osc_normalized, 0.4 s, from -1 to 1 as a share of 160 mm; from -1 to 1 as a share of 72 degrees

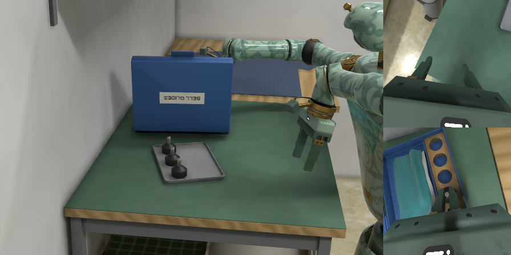R 596 -543 68, 56 -11 -82, -20 -98 0, 10. L 426 170 133, 25 2 -97, 7 -100 0, 70. Base. Camera 853 1474 747, -10 -92 -37, -99 11 2

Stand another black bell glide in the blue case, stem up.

[-0.004, 0.001, -0.054, 0.000, 0.000, 0.000, 1.00, 0.000, 0.000, 0.000, 0.000, 0.000, 0.000, -0.28, 0.000, 0.000, 0.000]
